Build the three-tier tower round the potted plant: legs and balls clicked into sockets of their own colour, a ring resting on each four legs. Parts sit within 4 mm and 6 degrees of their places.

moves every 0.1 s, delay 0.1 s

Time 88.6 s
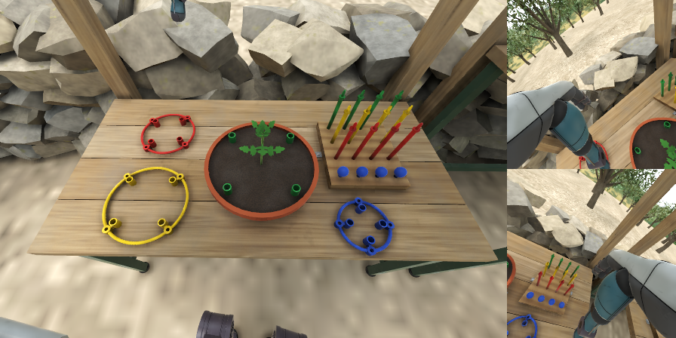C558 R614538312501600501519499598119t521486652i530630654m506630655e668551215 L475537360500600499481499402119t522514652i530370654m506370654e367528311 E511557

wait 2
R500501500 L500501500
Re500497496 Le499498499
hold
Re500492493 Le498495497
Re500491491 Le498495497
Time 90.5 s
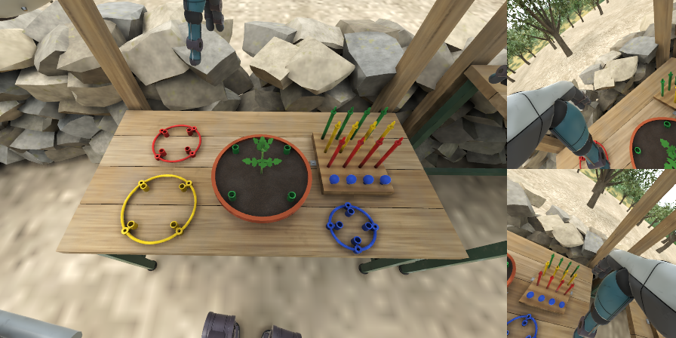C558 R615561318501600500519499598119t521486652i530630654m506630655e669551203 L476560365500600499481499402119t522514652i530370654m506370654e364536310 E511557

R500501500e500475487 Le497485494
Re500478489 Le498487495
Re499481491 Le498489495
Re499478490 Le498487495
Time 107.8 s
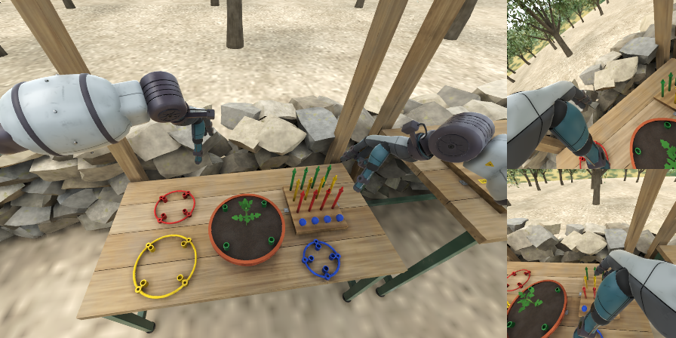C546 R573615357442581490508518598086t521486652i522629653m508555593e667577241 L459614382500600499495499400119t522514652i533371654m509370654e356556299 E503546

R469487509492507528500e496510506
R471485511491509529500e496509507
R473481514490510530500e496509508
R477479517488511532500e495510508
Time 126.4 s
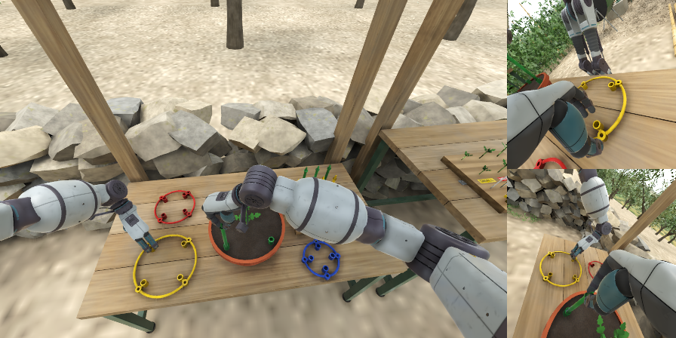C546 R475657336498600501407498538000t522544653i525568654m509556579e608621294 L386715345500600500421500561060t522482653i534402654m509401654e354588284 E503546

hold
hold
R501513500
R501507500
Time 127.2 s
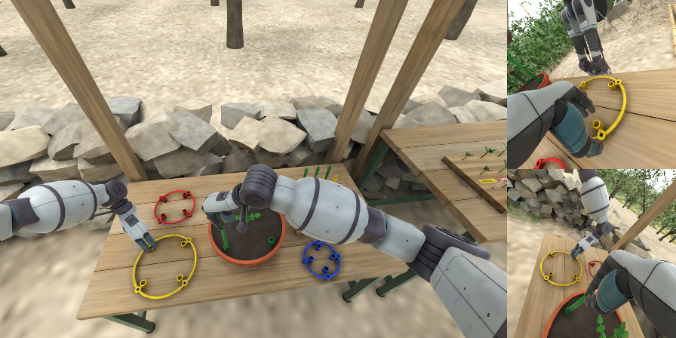C546 R476656335499600500407499538000t521545653i525569655m509556579e608620293 L386714344500600499421500561060t522482653i534402654m509401654e354588283 E503546

Ri500500499
Rt500499500i500501500
hold
Rt500497500i500503500
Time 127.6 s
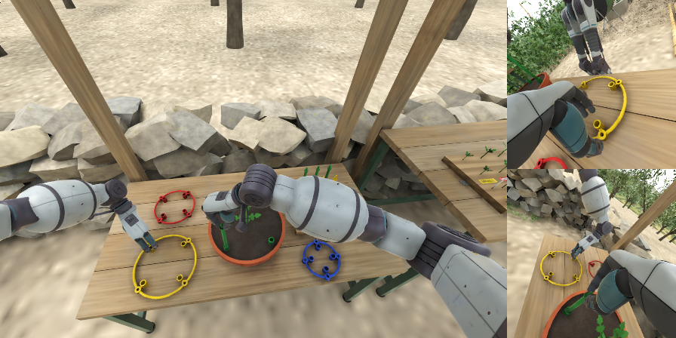C546 R476655335500600500407500538001t521543653i524571655m509556579e608619294 L386714344500600500421500561060t522482653i534402654m509401654e354587283 E503546

Rt500496500i499506500m500499503
Rm500499504
Ri499504500m500499509
R500499499m500500505
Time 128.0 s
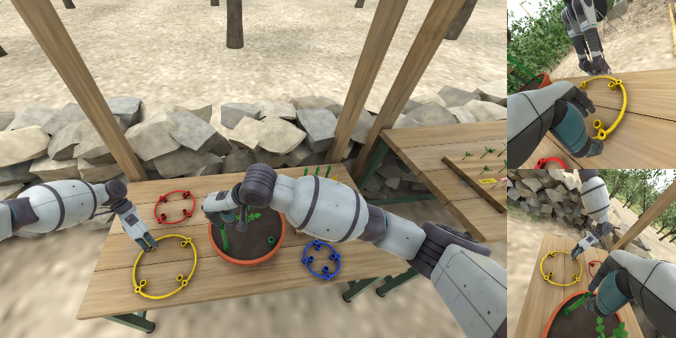C546 R476655335500600500407500538007t521539653i524576655m509555584e608619294 L386714344500600500421500561060t522482653i534402654m509401654e354588283 E503546

R500494500i500501500m500500503
R501487501m500500503
R504474504
R509465508m500500503
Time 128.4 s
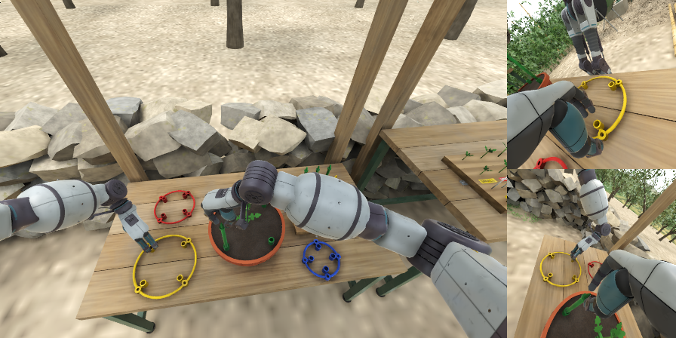C546 R477650335500600500407500538007t521539653i524577655m509555589e609617296 L386714344500600500421500561060t522482653i534402654m509401654e354588283 E503546

R518464519m500500503
R528473528
R536483536m500500502
R540493540m500500502
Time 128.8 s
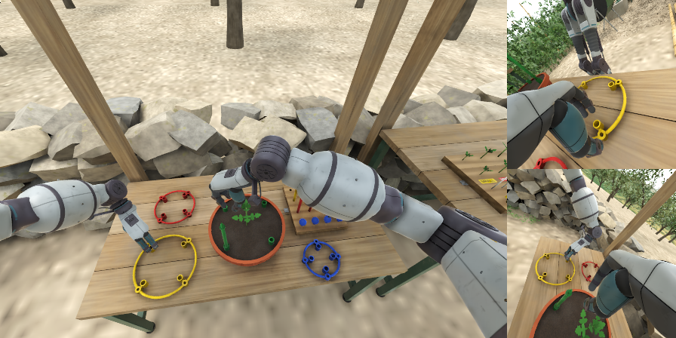C546 R487638345500600500407499538007t521539653i524577655m509555592e615609298 L386714344500600500421500561060t522482653i534402654m509401654e354588283 E503546

R542501542
R542508542
R541512541
R540516541
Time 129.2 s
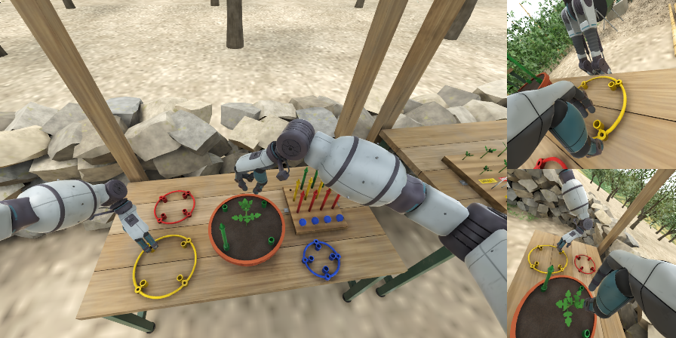C546 R504640362499600500407500538007t521539653i524577655m509555593e623604295 L386714344500600500421500561060t522482653i534402654m509401654e354588283 E503546

R540518540
R540521539
R539523538
R538524538e502497500
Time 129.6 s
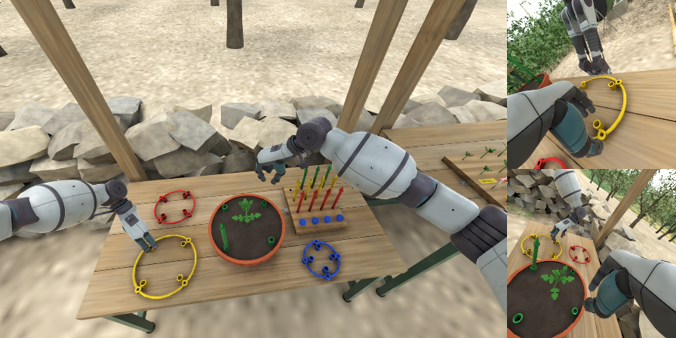C546 R520648379499600500407500538007t521539653i524577655m509555593e626603293 L386714344500600500421500561060t522482653i534402654m509401654e354588283 E503546

R539525538
R539524539
R539525538
R538524538
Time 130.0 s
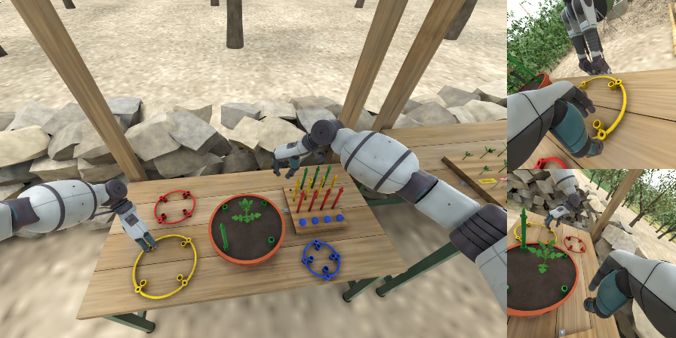C546 R537658394499600499407499538007t521539653i524577655m509555593e624603295 L386715344500600500421500561060t522482653i534402654m509401654e354588283 E503546

R539523538
R539522539
R539521540
R539521539
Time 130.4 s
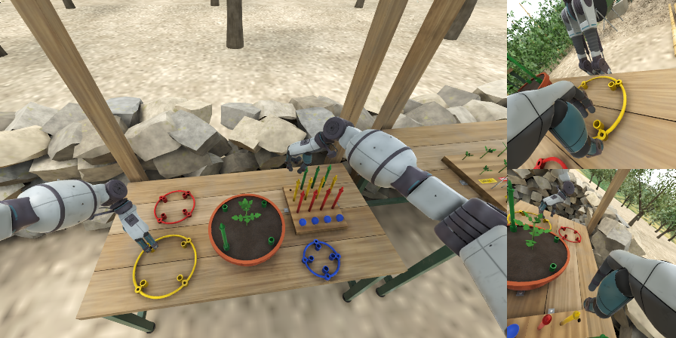C546 R553667410499600499407499538007t521539653i524577655m509555593e618603300 L386714344500600500421500561060t522482653i534402654m509401654e354588283 E503546

R536518536
R532515532
R523510524
R514507515
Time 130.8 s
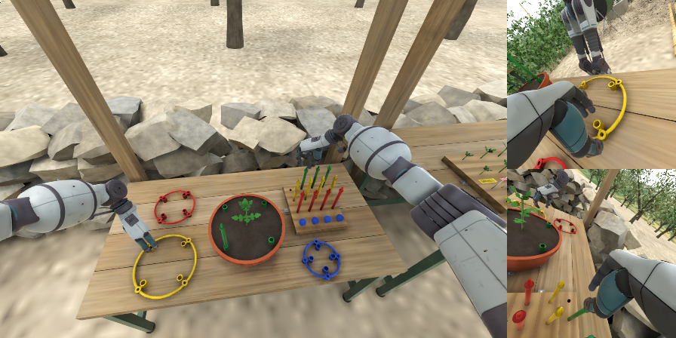C546 R566674423499600499407499538007t521539653i524577655m509555593e607601308 L386714344500600500421500561060t522482653i534402654m509401654e354588283 E503546

R506503507
hold
hold
hold
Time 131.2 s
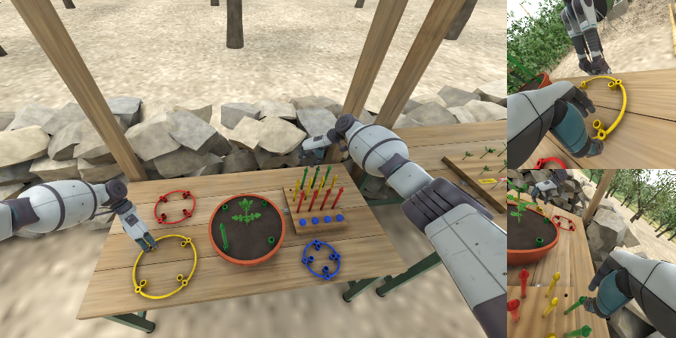C546 R568674425499600500407500538007t521539653i524577655m509555593e605600310 L386714344500600500421500561060t522482653i534402654m509401654e354588283 E503546

hold
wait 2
R500503500
R500507500
R500513500e497501501
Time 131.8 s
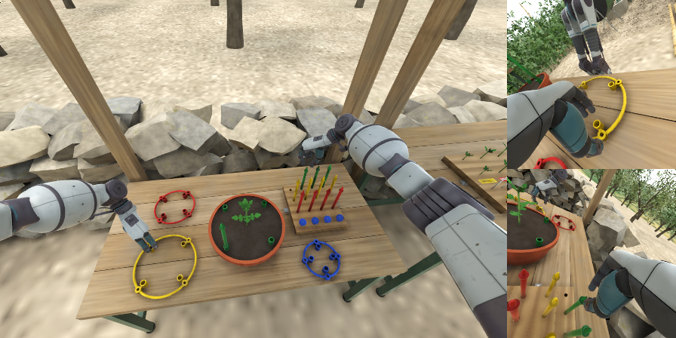C546 R568675425500600500407500538007t521539653i524577655m509555593e605601310 L386714344500600500421500561060t522482653i534402654m509401654e354588283 E503546

R500516500e496502501
R501514500e495503500
R500509500e495502500
R500504500e498501500
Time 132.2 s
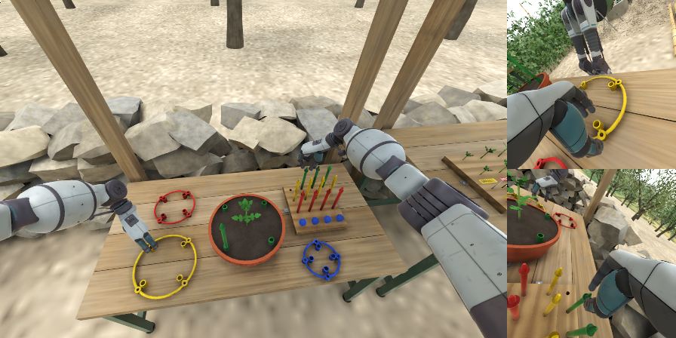C546 R568681424500600500407500538007t521539653i524577655m509555593e603601311 L386714344500600499421500561060t522482653i534402654m509401654e354587283 E503546

Re499501499
hold
Rt500502500
Rt500505500i500496500
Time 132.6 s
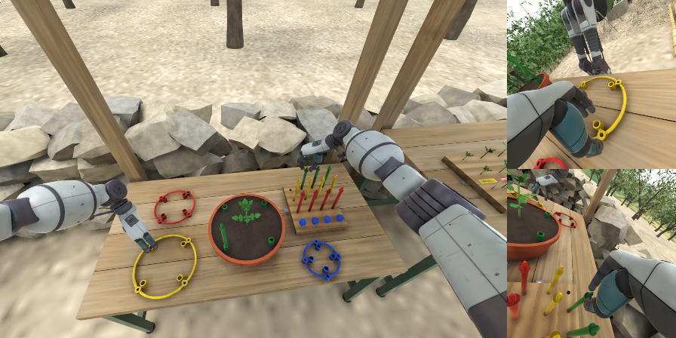C546 R568681425500600500407500538007t521539653i524577655m509555593e603602311 L386714344500600500421500561060t522482653i534402654m509401654e354587283 E503546

hold
Rt500505500i500496500
Rt500504500i500496500
Rt500504500i500496500
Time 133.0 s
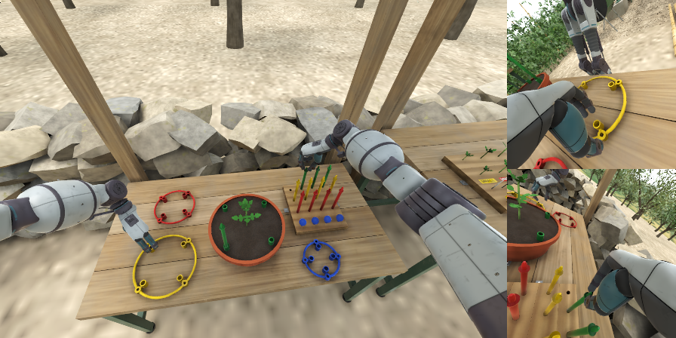C546 R568681424500600500407500538000t521544653i524573655m509555593e603602311 L386714344500600500421500561060t522482653i534402654m509401654e354588283 E503546

Rt500504500i501496500
Rt500502499i500498499m500500499
Rt501506498i501495498m500500497
Rt501509497i501492497m500499496
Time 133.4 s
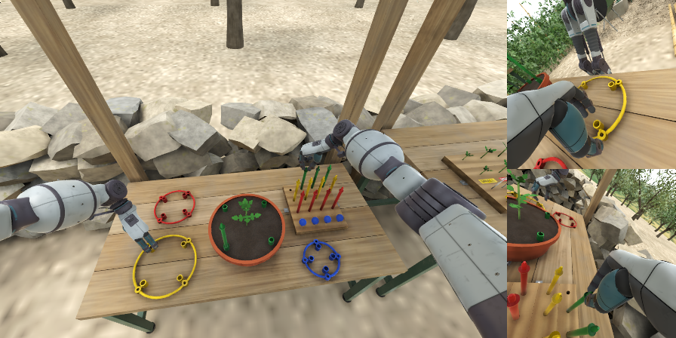C546 R568681424500600500407500538000t521546653i524572655m509555592e603602311 L386714344500600499421500561060t522482653i534402654m509401654e354588283 E503546

Rm500500496
R500495500i502491497m500500496
R500487500m500500496
R499474499m500500496
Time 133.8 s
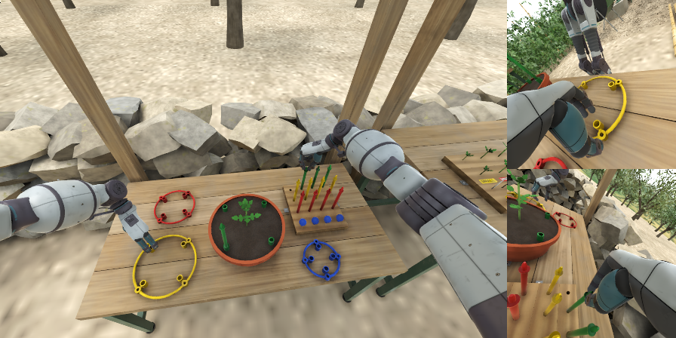C546 R568679424500600500407500538000t522547653i525571655m509554587e604601310 L386714344500600499421500561060t522482653i534402654m509401654e354588283 E503546

R495463498m500500496
R486457494
R474456489500500500500m500500496e520489493
R465462484
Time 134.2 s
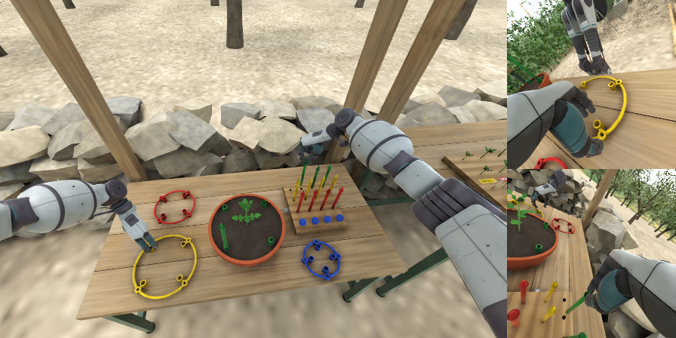C546 R562663422500600500407500538000t522547653i525571654m509554582e612598308 L386714344500600499421500561060t522482653i534402654m509401654e354588283 E503546

R458468482
R454476480m500501498
R452479480
R452480479e500499501
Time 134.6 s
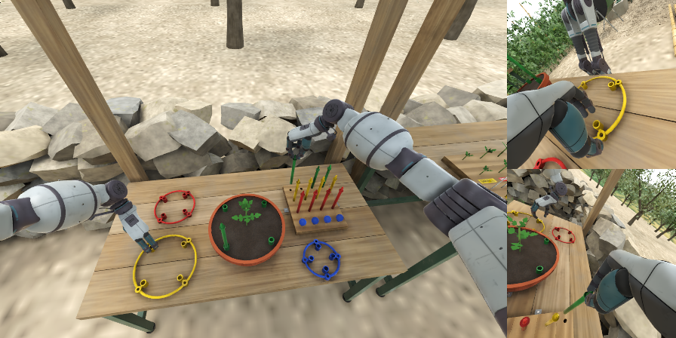C546 R544652415501600501408500538000t522547653i525571654m509555579e615597306 L386715344500600499421500561060t522482653i534402654m509401654e354588283 E503546

R450484478e498499502
R450487478
R449489477
R450490477
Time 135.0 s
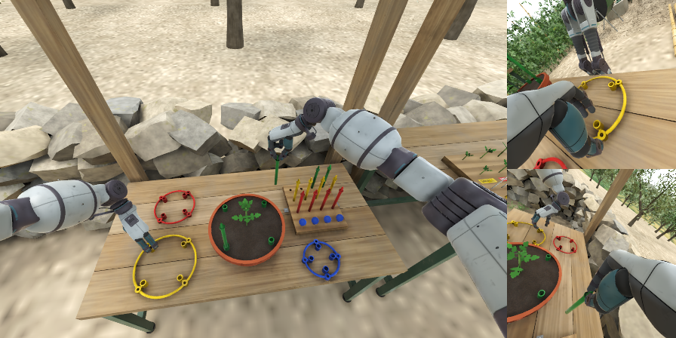C546 R523646406500600500408500538000t522547653i525571654m509556579e613597307 L386715344500600499421500561060t522482653i534402654m509401654e354588283 E503546

R449492477
R449495476
R449497476e483503508
R449498476
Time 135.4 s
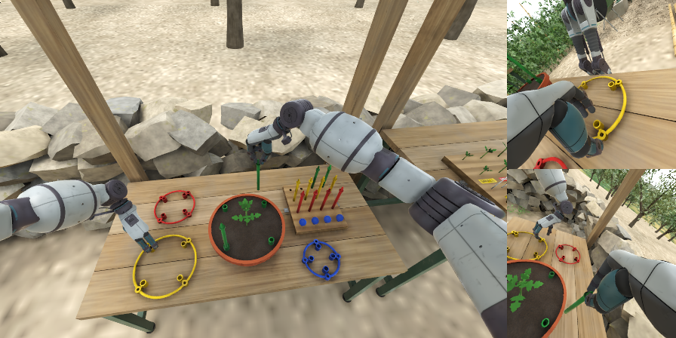C546 R502644396500600500408500538000t522547653i525571654m509556579e607600310 L386715344500600499421500561060t522482653i534402654m509401654e354588283 E503546

R449499476
R449503474
R450504475t502509497
R455504477
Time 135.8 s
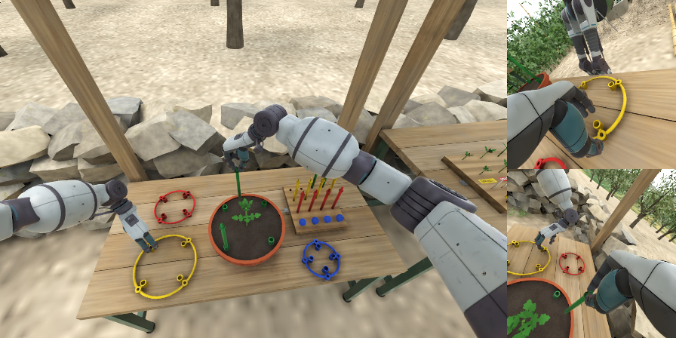C546 R482644386500600500408500538000t522547653i525571655m509556579e597603313 L386715344500600499421500561060t522482653i534402654m509401654e354588283 E503546

R462505480
R473505485
R483503491
R492501496
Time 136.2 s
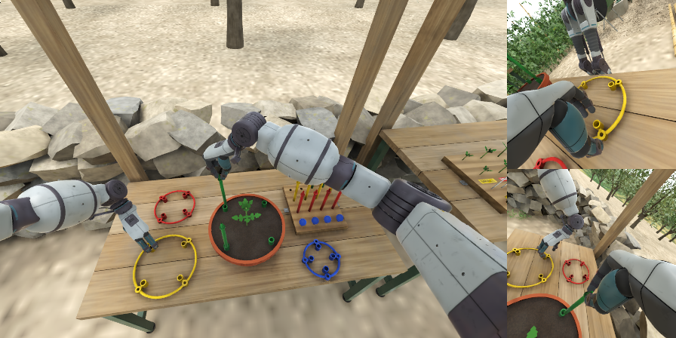C546 R469646380500600500408500538000t522547653i525571655m509556579e590605314 L386715344500600499421500561060t522482653i534402654m509401654e354588283 E503546

hold
hold
hold
hold
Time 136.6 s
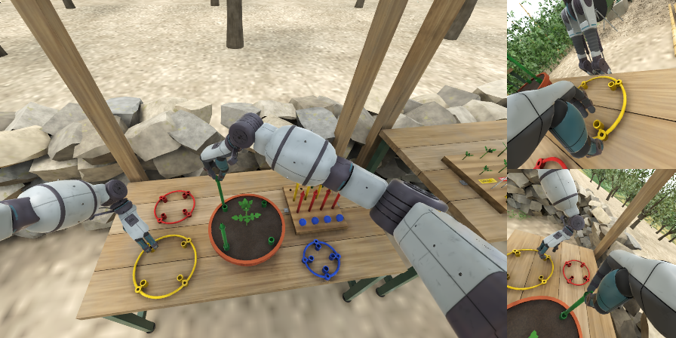C546 R469646379500600500407500538000t522547653i525571655m509556579e590606314 L386715344500600500421500561060t522482653i534402654m509401654e354588283 E503546

hold
hold
R502503500
R503506500
R503509500
